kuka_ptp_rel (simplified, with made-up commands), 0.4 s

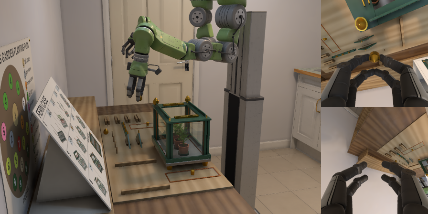R joints 41 -15 83 60 163 149 -29, 499 -350 327, 49 41 -77, -64 77 0, 32, tips 18 -24 146, 18 25 147, -18 24 147, -18 -24 147. L joints 24 12 73 26 56 -130 -87, 586 383 239, 17 -8 -98, 38 92 0, 17, tips 19 16 145, 18 -17 146, -18 -4 141, -18 6 142. Torso joints 847. Base. Camera 787 1635 550, -23 -93 -27, -97 24 -1

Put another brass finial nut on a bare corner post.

R: GRIP(32.7)
L: PTP_REL {A1 10.96, A2 8.62, A3 -8.07, A4 -2.22, A5 5.10, A6 -3.38, A7 -19.23}
L: GRIP(1.6)
